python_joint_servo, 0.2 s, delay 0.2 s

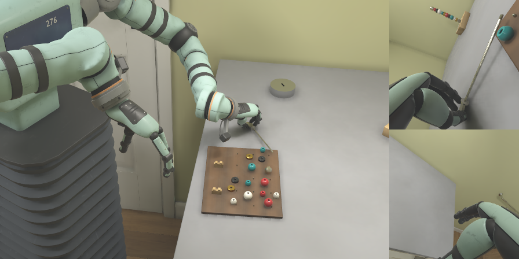R joints 100 66 -79 118 -135 90 -129, 483 -146 308, 0 0 -100, 100 0 0, 81, tips 13 -10 103, 18 89 104, 3 90 105. L joints 24 51 -45 104 51 -141 142, 411 411 16, -12 46 -88, -59 -75 -31, 9, tips 11 -29 104, 18 -53 106, 4 -48 106. Torso joints 316. Base. Camera 923 -671 875, -44 67 -60, 84 55 0
right.servo_j([1.751, 1.160, -1.385, 2.054, -2.358, 1.570, -2.252])
right.gripper.move(0.081)
right.move_thumb(0.013, -0.010, 0.103)
right.move_index(0.018, 0.089, 0.104)
right.move_middle(0.003, 0.090, 0.105)
left.servo_j([0.418, 0.882, -0.782, 1.818, 0.898, -2.460, 2.480])
left.gripper.move(0.009)
left.move_thumb(0.011, -0.029, 0.104)
left.move_index(0.018, -0.053, 0.106)
left.move_middle(0.004, -0.048, 0.106)
torso.move(0.316)
base.move(0.000, 0.000, 0.000)

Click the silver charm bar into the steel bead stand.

left.servo_j([0.418, 0.883, -0.785, 1.816, 0.894, -2.456, 2.481])
left.gripper.move(0.001)
left.move_thumb(0.014, -0.034, 0.103)
left.move_index(0.017, -0.048, 0.104)
left.move_middle(0.004, -0.045, 0.104)
